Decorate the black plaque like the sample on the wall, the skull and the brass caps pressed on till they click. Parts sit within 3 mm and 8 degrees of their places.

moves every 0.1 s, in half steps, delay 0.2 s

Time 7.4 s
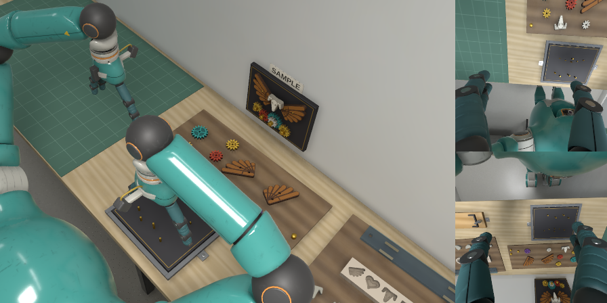C552 R476692356500600500428500569126t500425646i512574647m488574647e529662311 L441698438500600501573501431126t500575645i512426647m488426647e374668450

hold
B503503499
B511510497
B519516494
B522519493
B518516495
B509508498
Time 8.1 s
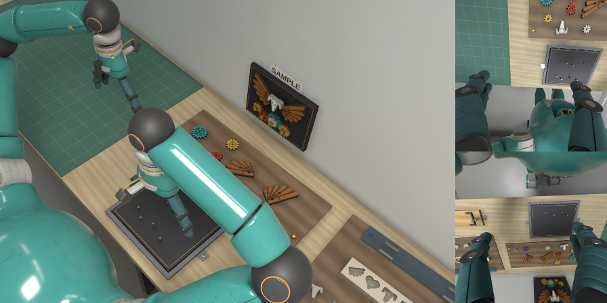C552 R477692365500600500429500570126t500425646i512574647m488574647e529662318 L443698447500600501572501430126t500575645i512426647m488426647e376668460

hold
hold
hold
hold
hold
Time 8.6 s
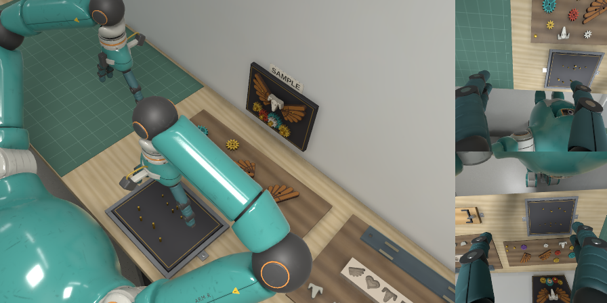C552 R477691367500600500429500570126t500425646i512574647m488574647e529662321 L444697449500600501571501430126t500575645i512426647m488426647e376668463

hold
hold
hold
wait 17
R514500499t500507500i500493500m500493500 L504506501500498500500t500492500i500508500m500508500
R532500495t500512500i500488500m500488500 L510514503500494500500t500488500i500512500m500512500e509510508
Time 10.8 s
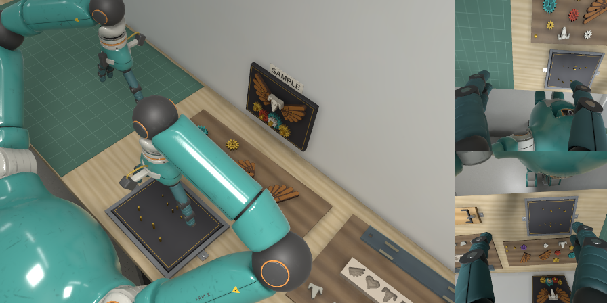C552 R477692367500600500429500570126t500425646i512574647m488574647e529662321 L444698449500600501571501430126t500575645i512426647m488426647e376668463

R558504493t500511500i500489500m500489500 L515522504500492500500t500489500i500511500m500511500e514516511
R581508489t500509499i500490499m500490499 L519528505500490500500t500491500i500511500m500511500
R602514486t500507500i500489500m500489500 L528538507500486500500t500493500i500511500m500511500
R615518486t500506500i500489500m500489500e524544439 L536548509500482500500t500494500i500511500m500511500
R621524485498500499500t500506500i500488500m500488500e512532432 L541558513500478500500t500494500i500511500m500511500
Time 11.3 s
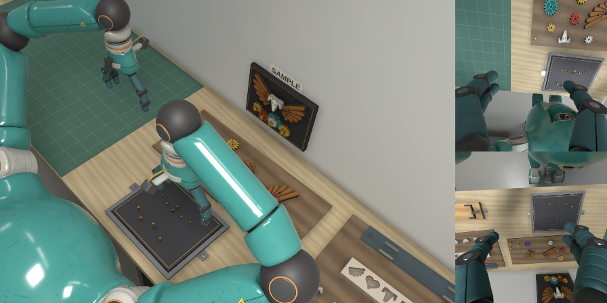C552 R489692366499600500429499570104t500438646i512560647m488560647e534667315 L447702450500600501575501434105t500562646i512440647m488440647e379670465

R619526484t500506500i500489497m500489497e504522436 L543562514500476500500t500494499i500511496m500511496
R618530483t500507500i500489492m500489492e503524443 L544564513500476500500t500493499i500511492m500511492
R611536485t500508500i500488486m500488486e504528457 L544564513498476499500t500492500i500513486m500513486
R590542488t500509496i500495493m500495493e504526467 L544566513498476499500t500491497i500512488m500512488
R563542492t500509493i500496493m500496493 L544566513500476500500t500491493i500511492m500511492
